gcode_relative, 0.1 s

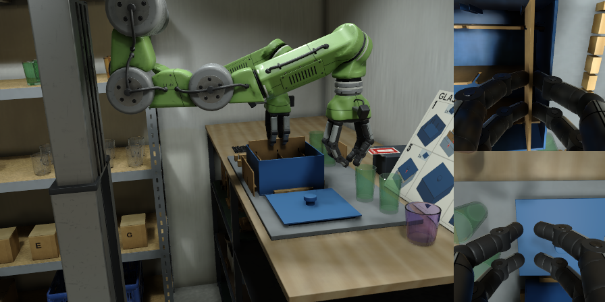R 524 -262 154, 1 0 -100, -100 -3 0, 10, tips 18 -13 147, 18 13 146, -18 12 146, -18 -13 147. L 442 74 123, -1 10 -100, 0 100 10, 0, tips 18 8 147, 18 -7 147, -18 -7 146, -18 8 146. Base. Camera 134 -1187 452, 12 96 -26, 99 -14 -5

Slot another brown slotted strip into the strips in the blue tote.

T1 G91 G1 X0.0 Y0.0 Z0.0 A0.0 B0.0 C0.0 S9.5
T2 G91 G1 X0.1 Y-0.6 Z-5.1 A4.3 B0.1 C0.1 S0.0
T2 M100 (index) 0.0 -1.2 0.1
